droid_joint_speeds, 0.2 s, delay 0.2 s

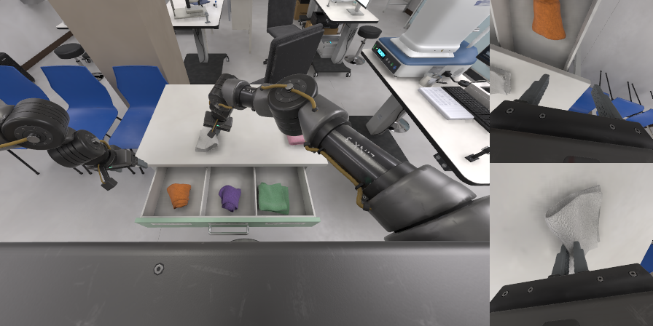R joints 85 -19 -116 39 -48 11 -20, 647 138 865, 24 30 -92, 2 95 31, 10. L joints 103 68 -118 132 -68 -25 -19, 425 412 921, 32 5 -95, -17 98 0, 80. Torso joints 750. Base. Camera 120 0 1431, 53 0 -85, 0 -100 0

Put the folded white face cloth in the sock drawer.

[0.25, 0.22, 0.26, 0.61, -0.20, -0.21, 0.24, 0.95, 0.00, 0.00, 0.00, 0.01, 0.00, 0.00, 0.00, 0.27, 0.000, 0.000, 0.000, 0.00]
